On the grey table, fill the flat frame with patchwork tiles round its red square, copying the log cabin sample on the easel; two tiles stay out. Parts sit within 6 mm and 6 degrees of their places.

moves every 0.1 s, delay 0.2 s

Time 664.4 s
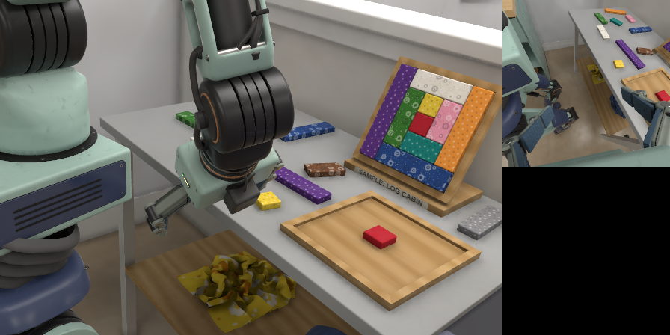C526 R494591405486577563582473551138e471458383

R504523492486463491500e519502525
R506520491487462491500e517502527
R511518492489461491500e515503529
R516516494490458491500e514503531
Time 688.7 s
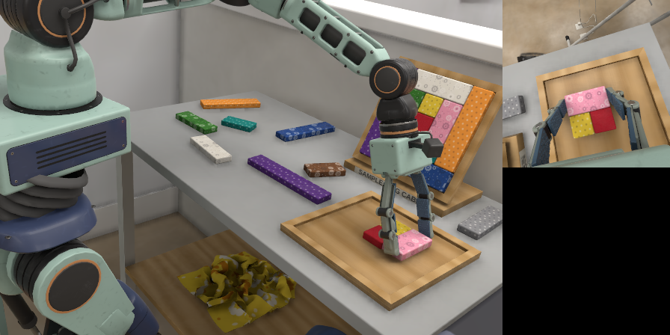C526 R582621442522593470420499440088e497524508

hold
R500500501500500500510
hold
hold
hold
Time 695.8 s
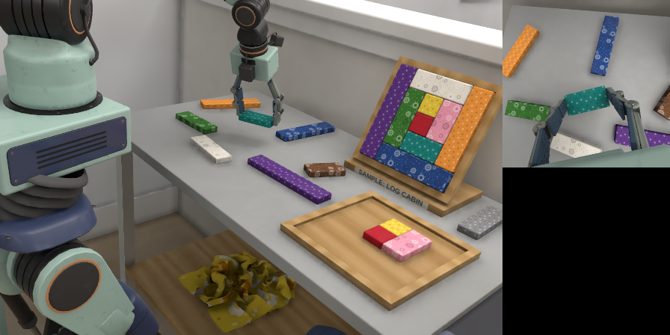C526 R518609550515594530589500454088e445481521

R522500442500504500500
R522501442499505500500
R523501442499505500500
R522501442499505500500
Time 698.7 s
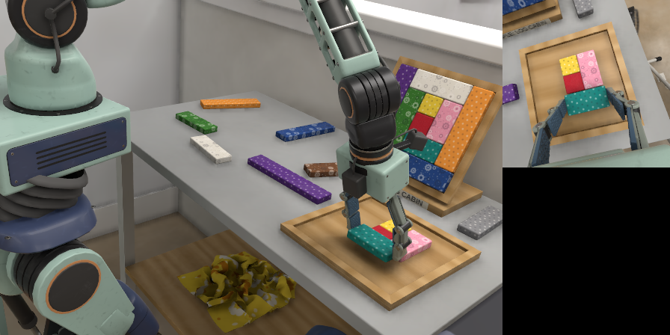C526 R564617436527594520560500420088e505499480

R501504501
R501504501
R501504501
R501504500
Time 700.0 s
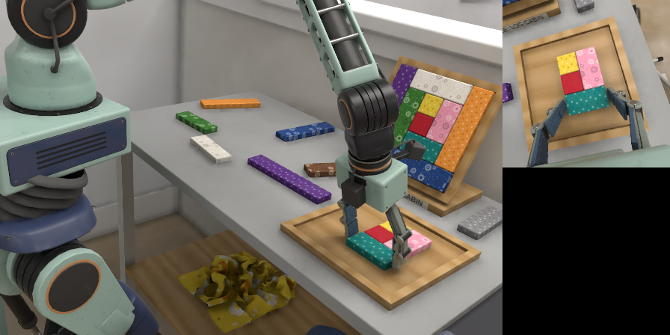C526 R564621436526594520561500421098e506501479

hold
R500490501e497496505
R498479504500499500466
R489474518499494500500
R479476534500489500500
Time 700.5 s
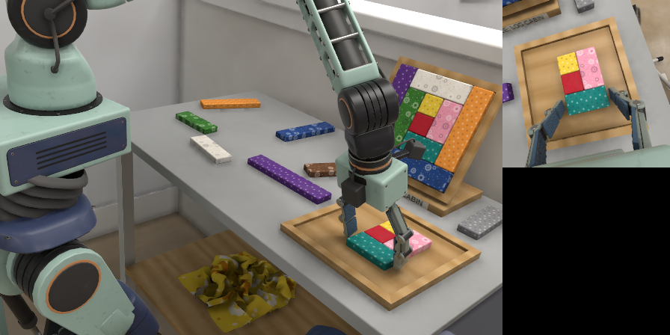C526 R564620436526594520561500421098e506501480

R472486548500484500500
R468496552500482501500
R467501555500481501500e476486527
R466500556500481501500e474487527
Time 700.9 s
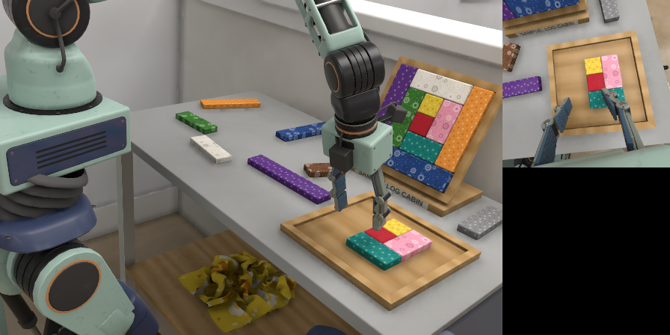C526 R556611449524594524572499430064e497490487

R467500555500481501500e473487524
R467501554500482501500e473488521
R468501555501482500500e473489519
R467500555501481500500e472490518
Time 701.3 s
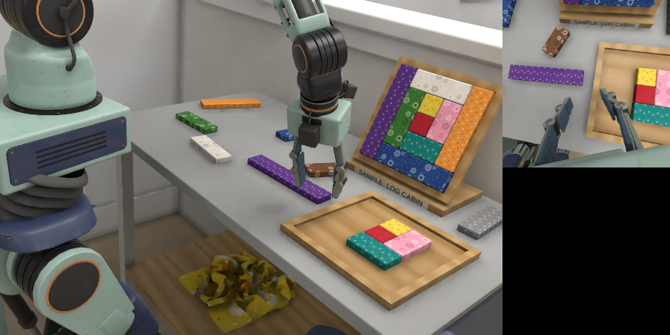C526 R541611472516595528588499453064e485484498

R467500555500481501500e472491518
R467500554500482501500e472492516
R467501555500482501500e472494515
R468501554501482500500e473496514
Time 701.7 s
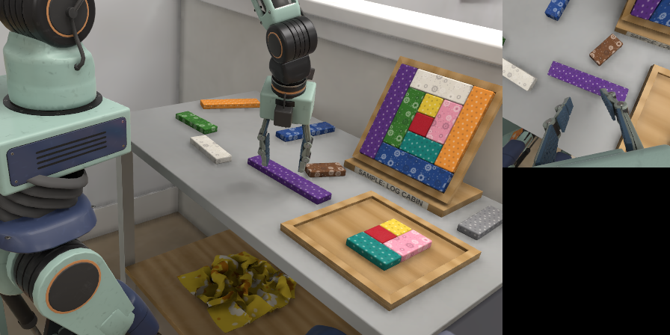C526 R526611496507595532598499479064e472479506

R467500556501481500500e473497514
R467500555500481501500e474498514
R468500555500482501500e475500513
R468501555501482500500e475502513
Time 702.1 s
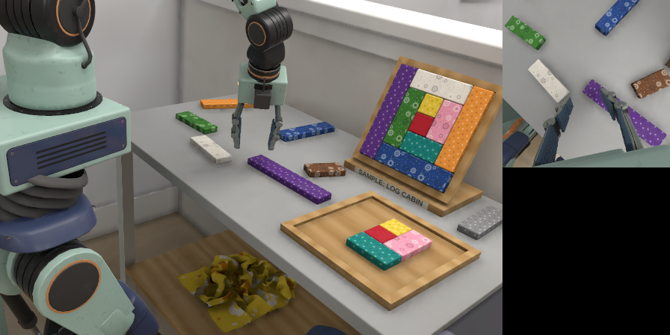C526 R511611519498595533600500507064e459477512

R467500555501482500500
R467500554500482500500
R468500554500482500500
R468501554501482500500e481511514
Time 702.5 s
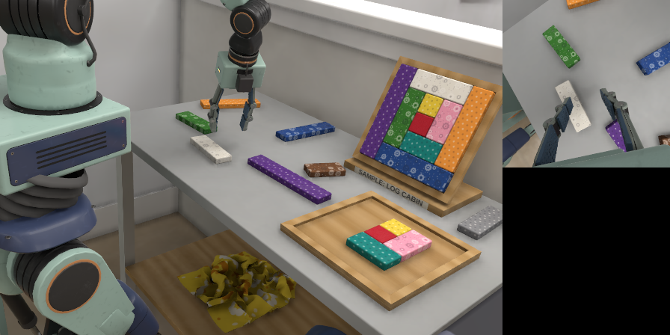C526 R497611543489595530594500534064e448478517

R473500545501485500500e484512513
R478500536501488501500
R482500532501490500500
R485501526500491500500
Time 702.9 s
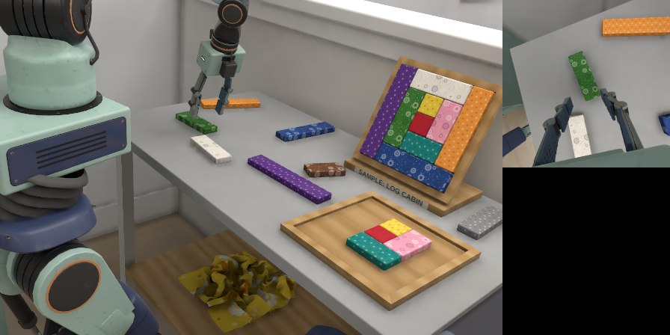C526 R483612565482595526582500557064e439482523

R490500516
R497500505
R500499500501500500500
hold
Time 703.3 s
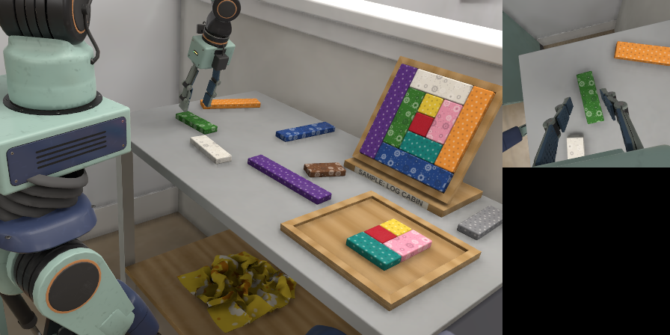C526 R476612576478595523575501567064e436485526

R500501500
R501505501
R502510501
R503515502500501500500
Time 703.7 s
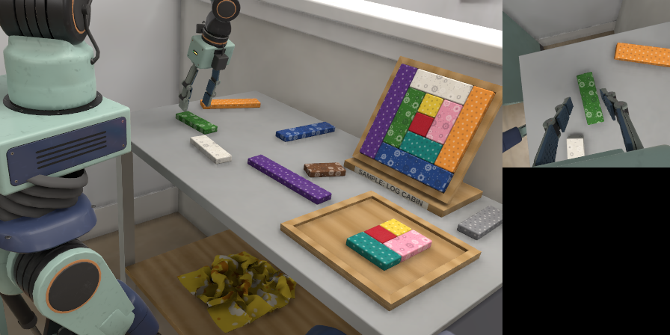C526 R476612576478595524574500567064e436485526

R502517502
R501516501
R500512500
hold
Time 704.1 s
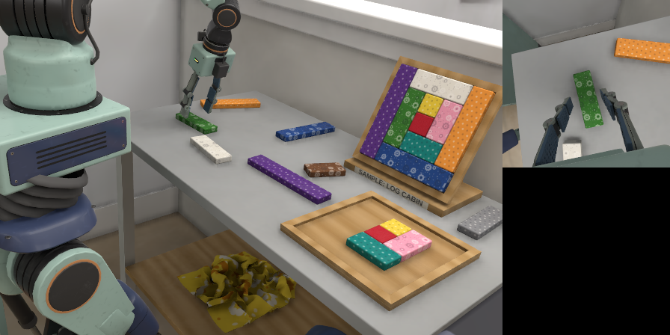C526 R477618576478595524575500566064e438489528

R500502500
hold
R500500500500500500472
hold
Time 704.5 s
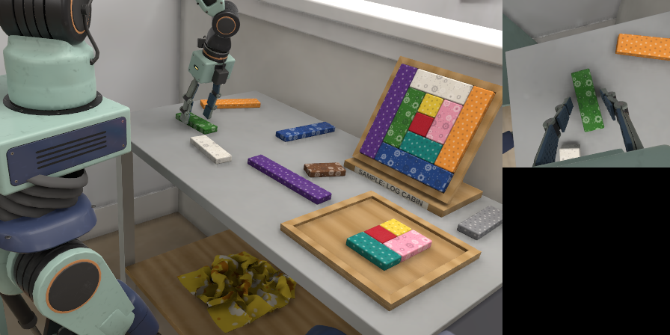C526 R477621576478595524575500566064e439491529

hold
hold
hold
hold
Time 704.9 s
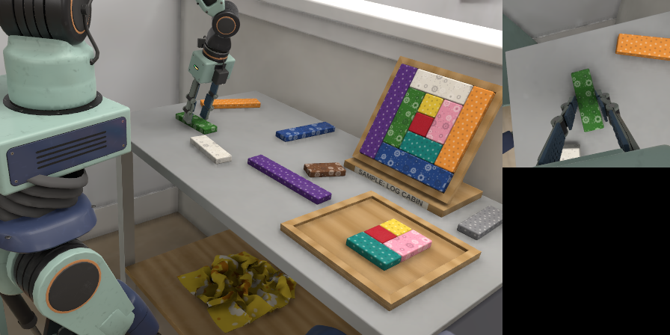C526 R477621576478595524575500566043e439491529

R500500500500500500492
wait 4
R500489500
R502478498500501500500
R509467486500505500500
R518465473500510500500e497472481
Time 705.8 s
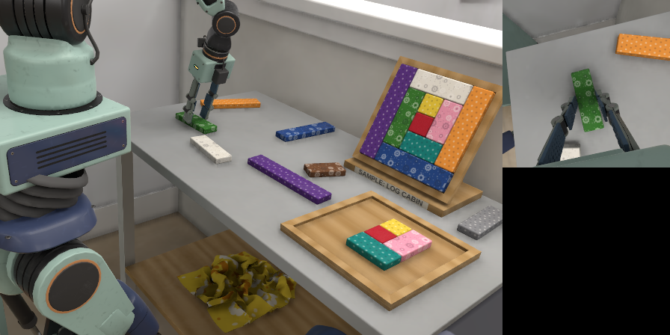C526 R477619576478595524575500566043e439490529

R528476459500515500500e504477482
R533492451500519501500e513485485
R535500449500520501500
R536501447499520500500
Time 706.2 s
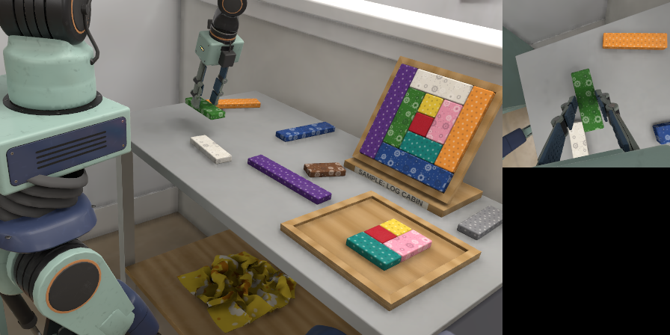C526 R485606566483595528584499555043e438479521

R535500447499520500500
R535501448499520500500e520496490
R535501448499520500500e520499492
R535501447499520500500e522501491
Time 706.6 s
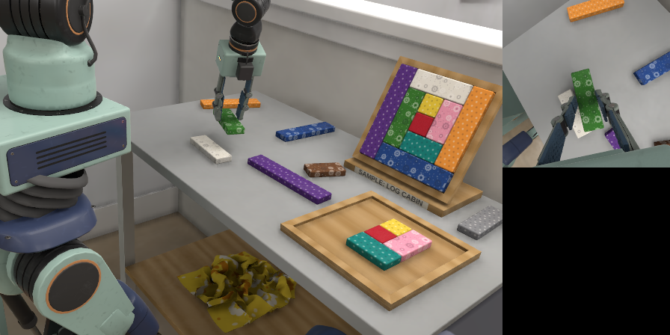C526 R500606543491594532596500527043e448475515

R536500446499520500500e524502489
R536500447499520500500e525503489
R535501448499521500500e526505489
R536501447500521499500e527507489
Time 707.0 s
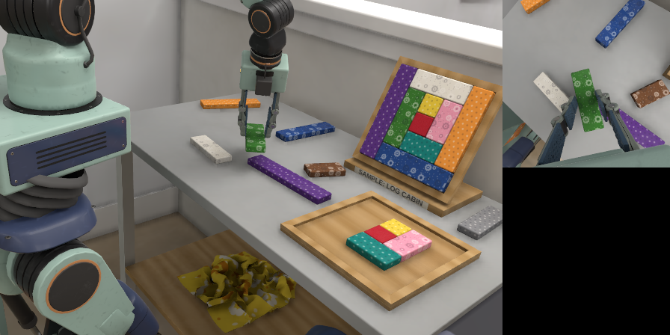C526 R516607521501594533600500497043e458475511

R536500447500520499500
R536500447499520500500
R536500448499521500500
R536501448499521500500e527513487
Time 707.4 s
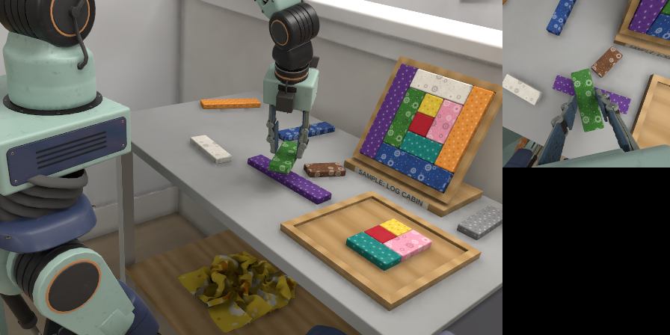C526 R532607498511594531594500467043e470478506

R536500447500521499500e527515486
R535501449500520499500
R535502450499520499500
R532504453499518500500
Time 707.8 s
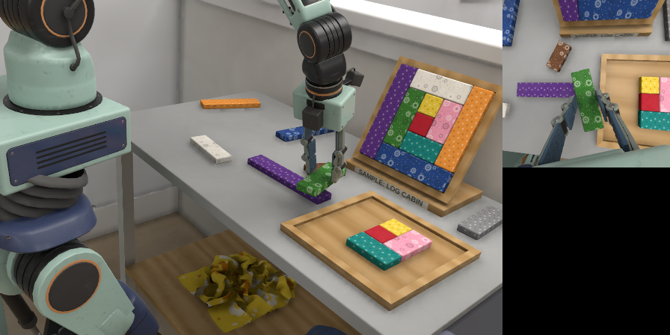C526 R548607476519595526580501439043e483484500

R521511468500512500500
R510517485500506499500
R503512496
R501503500499501499500
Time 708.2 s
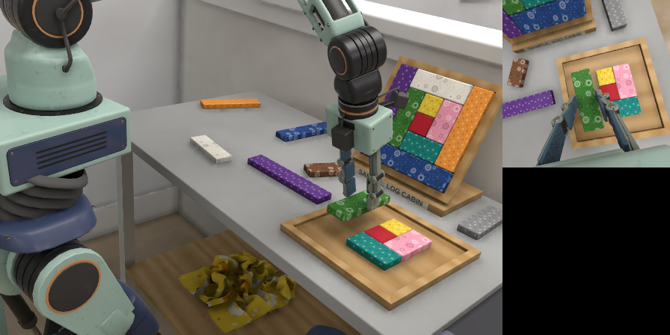C526 R561609457524595521562501422043e494491493

hold
hold
R499501501
R500503501
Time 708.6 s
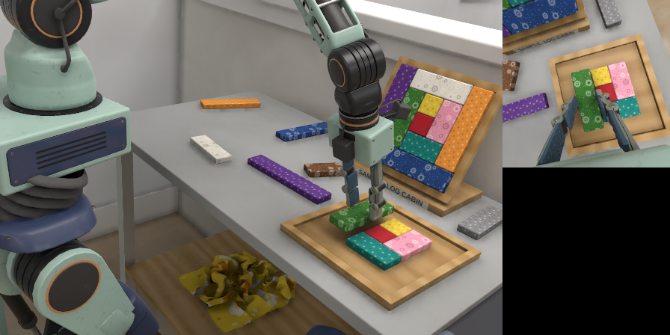C526 R563613456526595519560500420043e495493493

R500505501
R500505500
R500505500
R500505500
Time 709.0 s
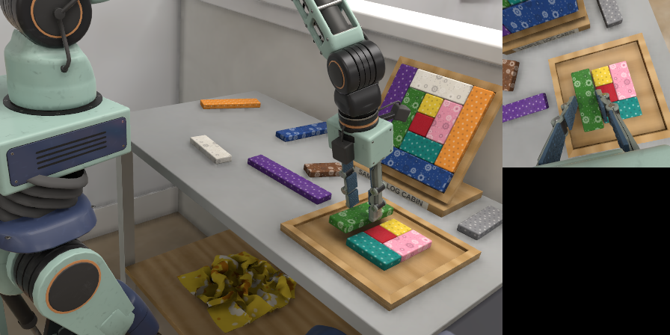C526 R562614456526595519560500420043e496493493

R501505499
R501505499
R501505499
R501503499
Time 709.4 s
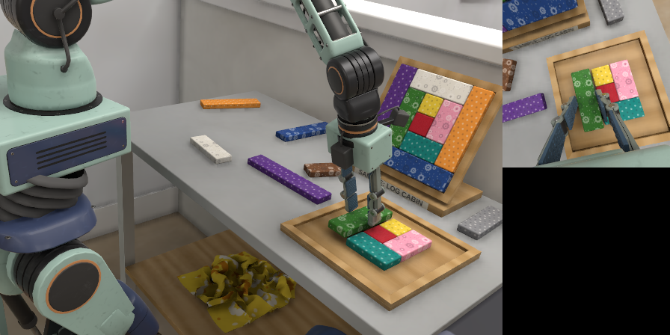C526 R563616456526595519560500420043e497495493

R500501499
hold
hold
R500500500500499500510
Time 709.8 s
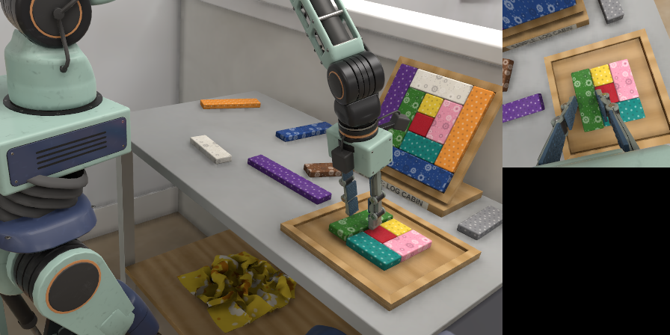C526 R563617456526595519560500420043e497496492

hold
R500500500500500500500
hold
hold
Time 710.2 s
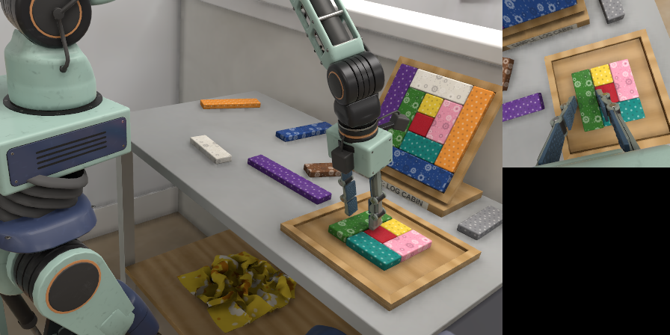C526 R563617456526595519561500421050e498496492

hold
R500490500e496496504
R497480503500498500511
R486475516500492500500
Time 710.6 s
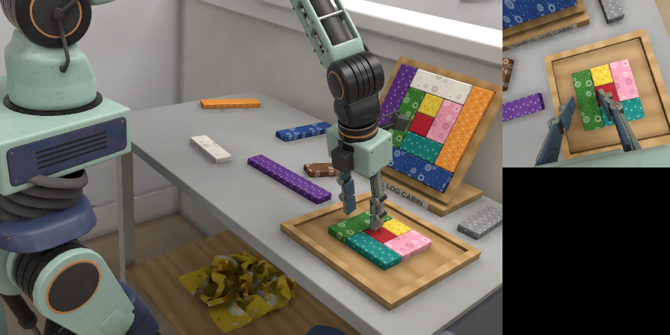C526 R563617456526595519561500420053e497496492

R474478529500485500500
R465487539500479500500
R460497543500476501500e475483516
R458503545499475501500e476488517
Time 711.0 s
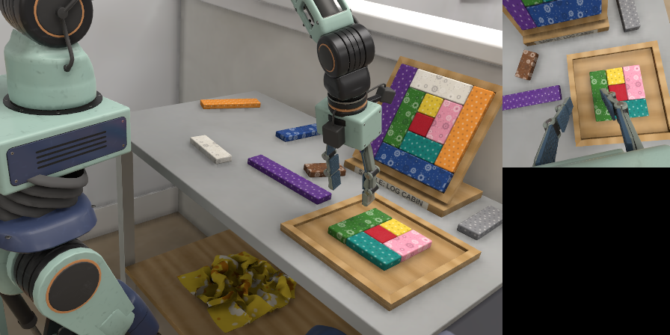C526 R555607464523595523572499431064e490488495

R458504546500475501500e476488515
R458503546500475501500e476489514
R459503546500476501500e475490514
R459503546500476501500e475491513
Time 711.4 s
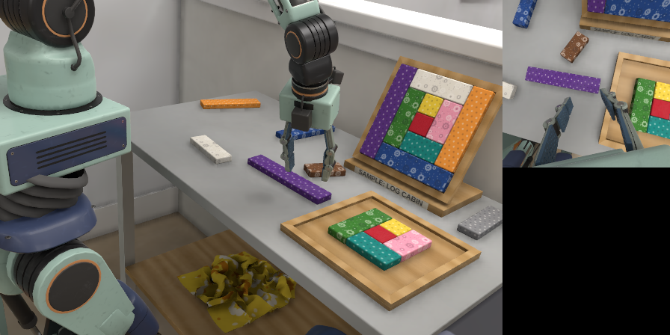C526 R536608483513595529592499462064e479481501

R458503546500475501500e475492513
R459503545500476501500e474493512
R459503546500476501500e474494512
R459503546500476500500e473495512
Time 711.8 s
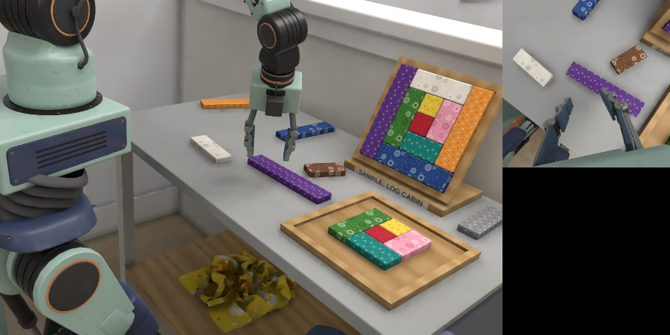C526 R518609503501595531600499497064e467477507

R460503545500476500500e474497511
R462503542500478501500e476499510
R465502539500479501500e478500510
R472501531500484500500e483500508
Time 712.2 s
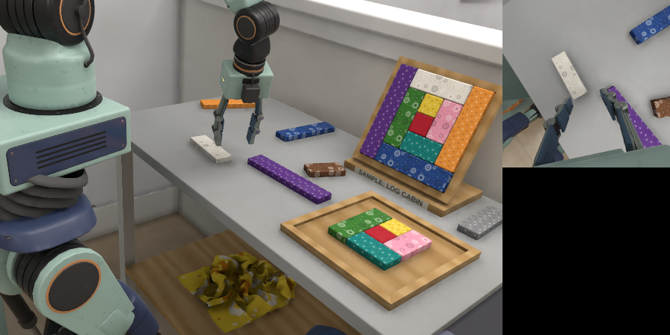C526 R500611522490595528594500533064e455475512

R480501523501488500500e488501506
R489501513501493501500e494501503
hold
hold
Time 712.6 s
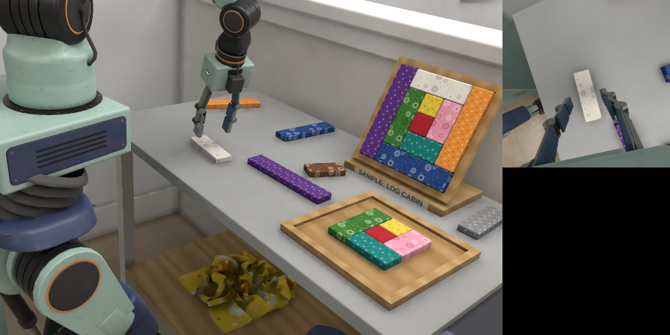C526 R489612534484595525585500553064e447475515

hold
R500500500
hold
R500503500
R500507501
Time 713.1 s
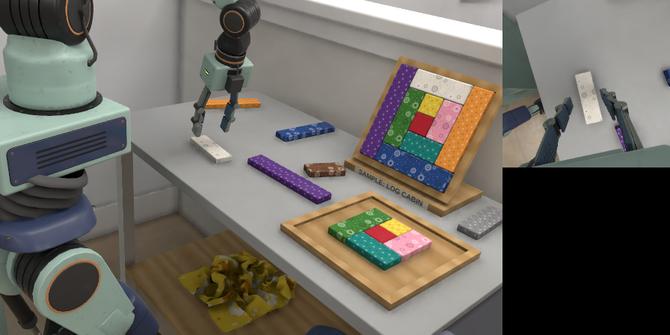C526 R489612534483595526584500554064e447475515

R500512501
R500517501500501500500
R501517501
R501514500
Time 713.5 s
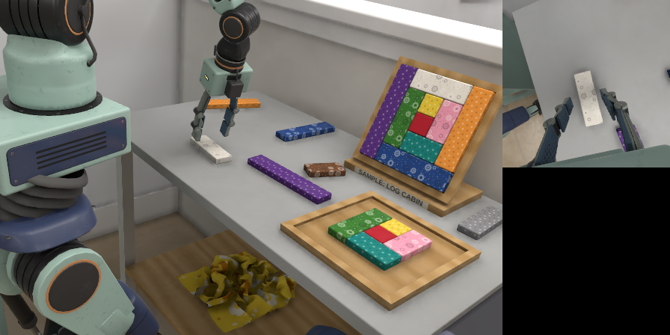C526 R489616534483595525584501554064e448477517

R500509500
hold
hold
hold
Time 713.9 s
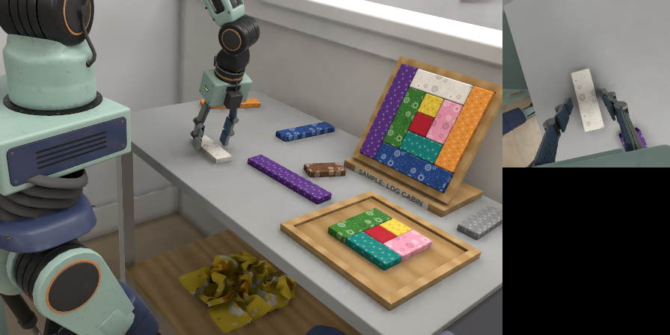C526 R489621535483595526585501553064e451481519

R500500500500500499472
hold
R499500501500500500500
hold
R500500500
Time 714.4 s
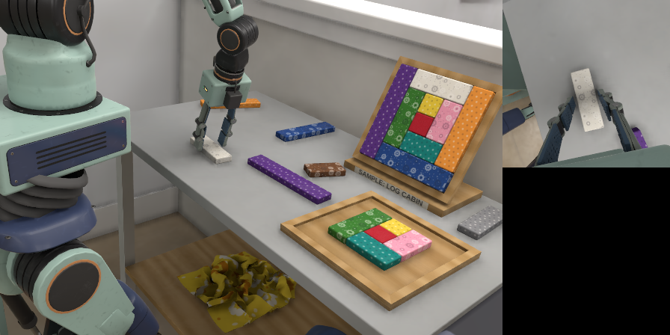C526 R489621535484595526585500553047e451481519

hold
R500500500500500500492
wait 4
R500490500
R502479498500502500500
R510468491500509500500
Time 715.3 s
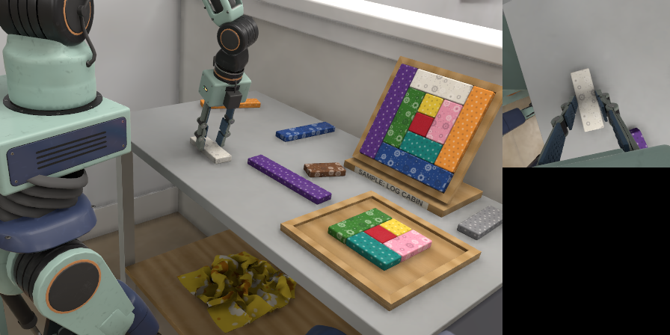C526 R489621535484595526585500553043e451481519

R520465484500518501500e492478482
R528476477500525501500
R532491474499529500500
R535500472499531500500
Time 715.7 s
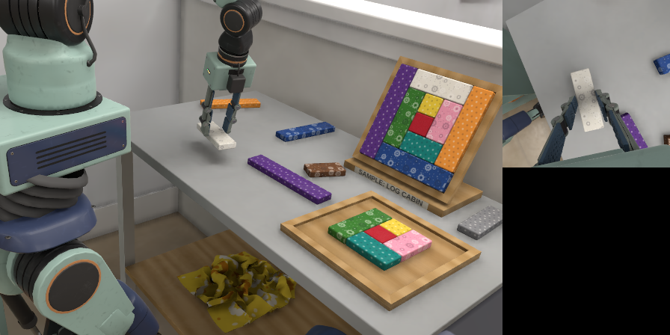C526 R493609531488595528591500541043e448473513

R535501472500532500500
R534500472500532500500e511504500
R534500472499532499500
R535500473499532499500
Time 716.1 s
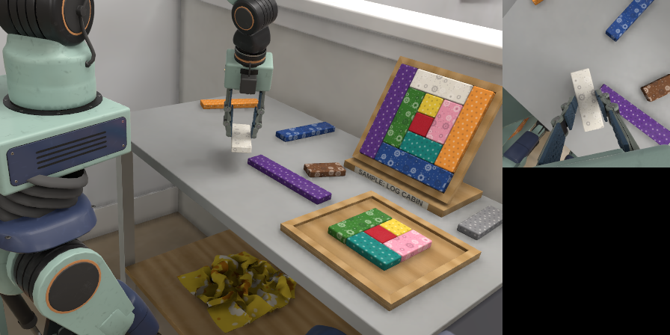C526 R508607520501595530600501496043e453472510

R535501473500532500500
R534500473500531500500
R534500473499531499500e509510505
R534500474499531499500e509513507
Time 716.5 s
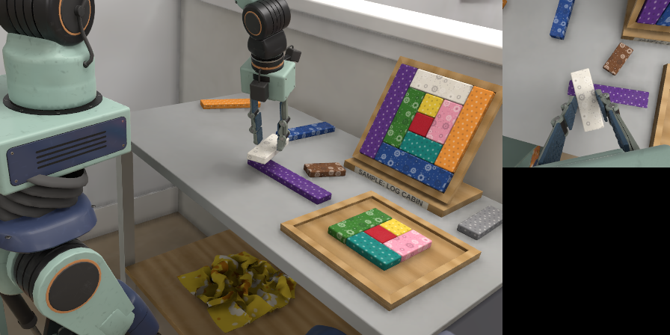C526 R523607508514595527587501450043e458474510

R535500474500532500500e511514507
R535500475500531500500
R535501474499532500500
R534501474499531499500
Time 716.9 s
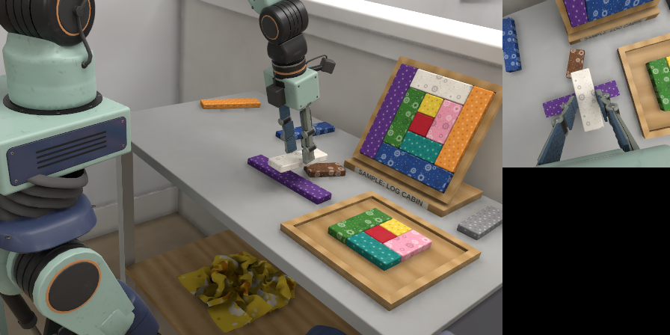C526 R538607497525595517555501416043e463479513

R535500474499532499500
R535500474500532500500
R536500474500532500500e518534510
R536501474500531499500
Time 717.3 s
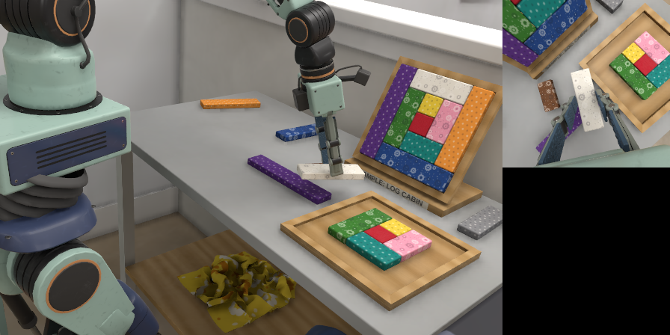C526 R554607486530596503510500401043e469488516

R536501474500532499500
R537501474500532499500
R537501474500532500500
R536502474500531500500
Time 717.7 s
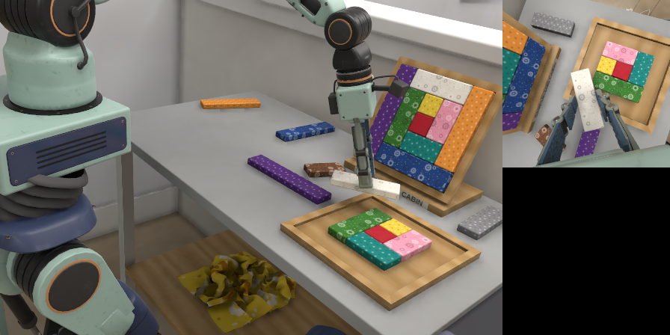C526 R569607475527596489464500407043e478503519

R533505476500528499500
R522512483500520499500
R512517491500511499500
R504511498
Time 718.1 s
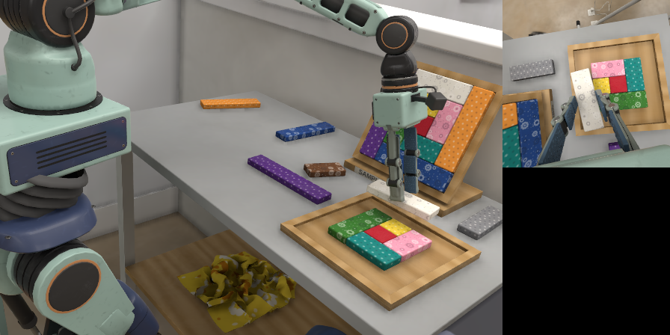C526 R585608465519596477426499433043e492519512

R501503500
hold
hold
R500500500
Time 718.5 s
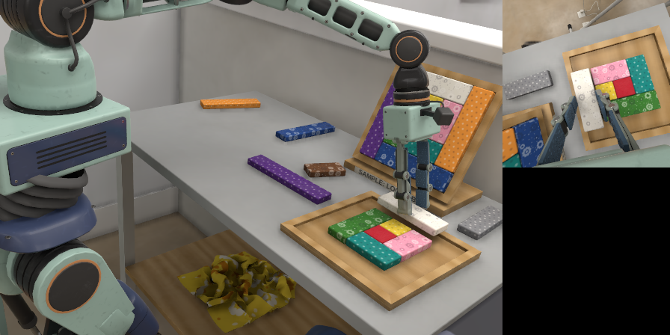C526 R588613462517595476420499440043e496524509

R501502499499500500500
R501504498499500499500
R501505498
R500505499
R499505499
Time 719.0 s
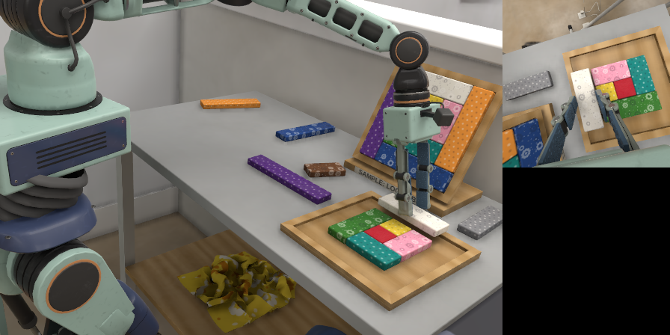C526 R589614462518595475420499440043e496525510

R498505499
R499505500
R499505500
hold
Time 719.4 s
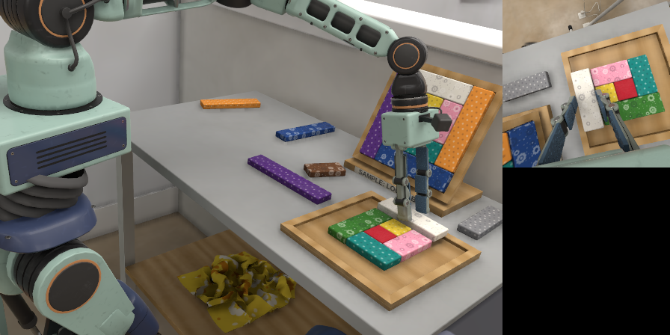C526 R588616461518595475420500440043e496526510

R500501500
hold
hold
R500500500500500500510
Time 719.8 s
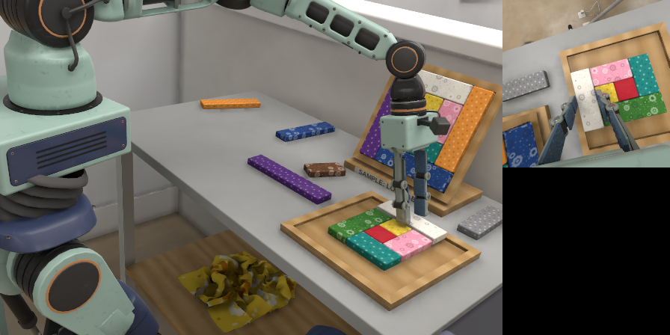C526 R588617462518595475420500440043e496526510

hold
hold
hold
hold
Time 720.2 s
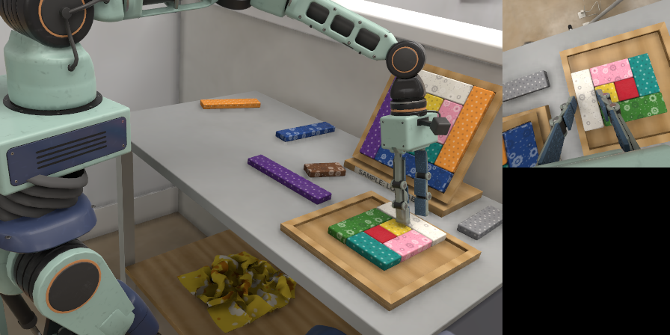C526 R588617462518595475420500440051e496527510

hold
R500489500
R498479504500499500511
R489475520500496500500
R479477536499492500500
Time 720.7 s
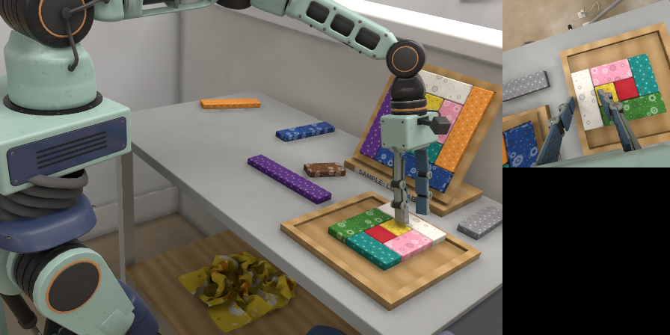C526 R588616462518595475420500440053e496526510

R473486549499489500500
R469497555499488500500e459491534
R468502557499488500500e457495532
R468502557500488500500
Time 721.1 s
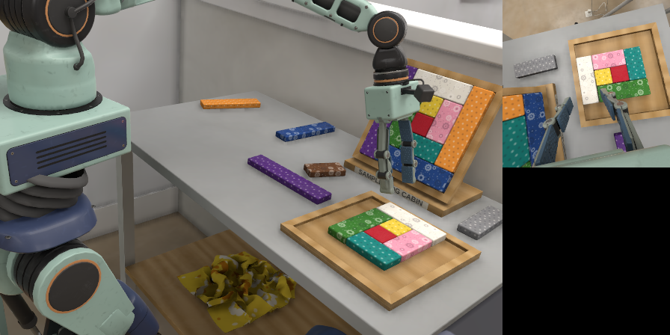C526 R580606475522595477427500432064e484517519

R468502557500488500500
R468502557500488500500
R468502557499487500500
R469502557500487500500
